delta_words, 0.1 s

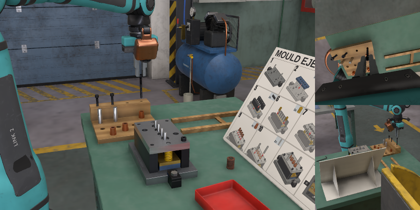R -59 274 1093, 0 100 0, 96 0 29, 11. Camera 431, 0 34 94, 100 1 0

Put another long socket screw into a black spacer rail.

R right 1 up 30 near 23 tipaway 0 close 10
